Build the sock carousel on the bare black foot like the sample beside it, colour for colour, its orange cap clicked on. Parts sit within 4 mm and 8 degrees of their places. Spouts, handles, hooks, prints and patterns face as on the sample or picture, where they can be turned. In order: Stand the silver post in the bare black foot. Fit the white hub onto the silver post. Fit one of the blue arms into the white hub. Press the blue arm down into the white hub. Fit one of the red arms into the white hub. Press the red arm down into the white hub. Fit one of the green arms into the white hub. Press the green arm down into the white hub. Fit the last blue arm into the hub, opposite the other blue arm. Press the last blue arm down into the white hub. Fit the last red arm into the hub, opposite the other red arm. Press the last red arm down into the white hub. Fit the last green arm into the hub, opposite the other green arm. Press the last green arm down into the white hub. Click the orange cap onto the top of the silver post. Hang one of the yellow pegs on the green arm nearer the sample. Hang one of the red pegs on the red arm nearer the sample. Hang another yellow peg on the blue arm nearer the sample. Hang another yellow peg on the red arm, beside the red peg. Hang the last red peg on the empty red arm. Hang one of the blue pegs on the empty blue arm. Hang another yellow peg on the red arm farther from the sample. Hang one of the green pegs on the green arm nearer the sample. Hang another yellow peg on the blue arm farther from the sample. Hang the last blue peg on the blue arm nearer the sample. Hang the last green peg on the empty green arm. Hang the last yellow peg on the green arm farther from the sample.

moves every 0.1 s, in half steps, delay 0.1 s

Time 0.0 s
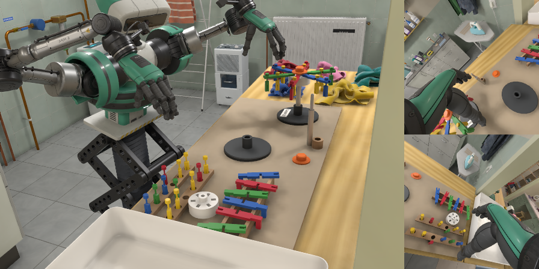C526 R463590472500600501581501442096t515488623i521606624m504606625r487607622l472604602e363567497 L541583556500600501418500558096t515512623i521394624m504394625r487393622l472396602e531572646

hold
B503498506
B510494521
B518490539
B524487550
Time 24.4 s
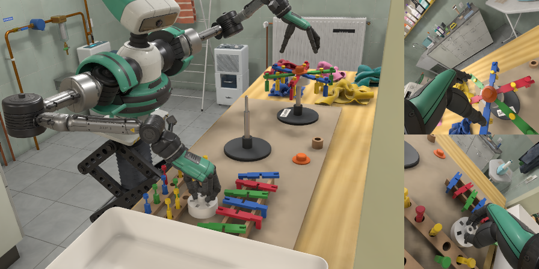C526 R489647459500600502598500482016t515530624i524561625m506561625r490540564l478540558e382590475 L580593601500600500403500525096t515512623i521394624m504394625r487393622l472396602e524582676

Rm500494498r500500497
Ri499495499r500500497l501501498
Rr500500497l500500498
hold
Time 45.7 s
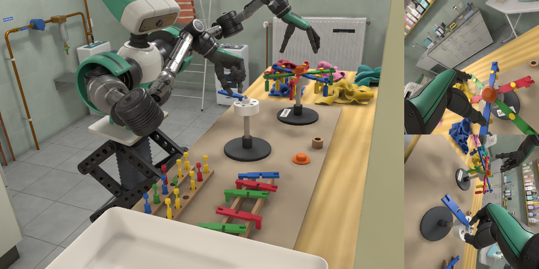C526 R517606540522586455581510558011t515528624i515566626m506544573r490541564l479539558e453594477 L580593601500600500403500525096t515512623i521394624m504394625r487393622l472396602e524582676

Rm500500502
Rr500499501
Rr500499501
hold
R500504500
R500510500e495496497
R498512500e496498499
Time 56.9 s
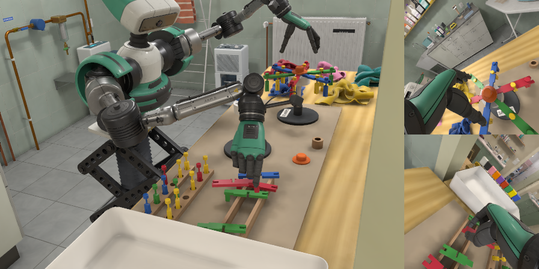C526 R522627451499600499487499401002t515534624i516557625m506545562r490542556l478542551e442598472 L580593601500600500403500525096t515512623i521394624m504394625r487393622l472396602e524582676

R501462578501464504500
R501460578502464502500e492472498
R500462580500462502500e488454498
R500462582500462502500e490446500
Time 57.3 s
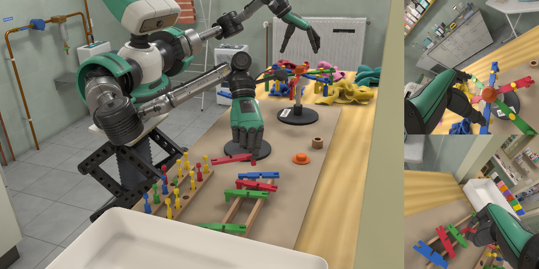C526 R522618468497600498515498401002t515534624i516557625m506545562r490542556l478542551e439592471 L580593600500600500403500525096t515512623i521394624m504394625r487393622l472396602e524582676

R500466582500462502500e494462501
R502464580500464502500e497464504
R502468582502464502500e507470507
R499466584500462502500e511478508
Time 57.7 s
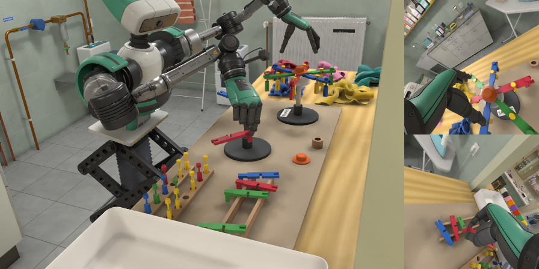C526 R522611485497600495542497409002t515534624i516557625m506545562r490542556l478542551e439584472 L580593601500600500403500525096t515512623i521394624m504394625r487393622l472396602e524582676

R499470584500462502500e507472507
R500472582500464502500e508466510
R501472584500464502500e514474513
R501474584500462500500e520482514
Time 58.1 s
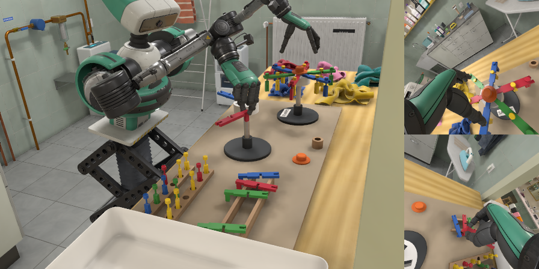C526 R522605503497600494565497424002t515534624i516557625m506545562r490542556l478542551e442578475 L580593601500600500403500525096t515512623i521394624m504394625r487393622l472396602e524582676

R499478586500462500500e522486515
R499482586498462500500e524488515
R500490580498466502500e524488515
R500500571500470502500
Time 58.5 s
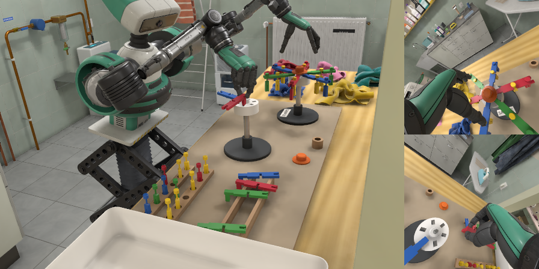C526 R522600522499600491584497446002t515534624i516557625m506545562r490542556l478542551e447575478 L580593601500600500403500525096t515512623i521394624m504394625r487393622l472396602e524582676

R500512553500476500500
R499522524500486500500
R501520506500494500500
R500512500
